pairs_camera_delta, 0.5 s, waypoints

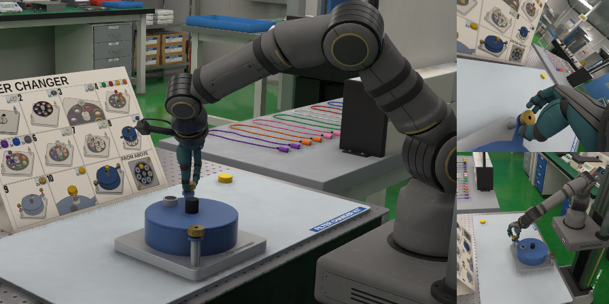R -76 59 1456, -4 97 25, 18 -24 95, 32, tips 11 16 105, 21 60 106, 5 61 105. Base. Camera 537, 4 -97 -26

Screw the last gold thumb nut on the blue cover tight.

position x=+0 y=+1 z=-2 rotation rx=+2.4 ry=-58.6 rz=-15.5 grip=+2 thumb thumb_x=+1 thumb_y=-1 thumb_z=+0 index index_x=-1 index_y=+3 index_z=+0 middle middle_x=+0 middle_y=+1 middle_z=+0 | base forward=-1 left=+0 turn_left=+0.0
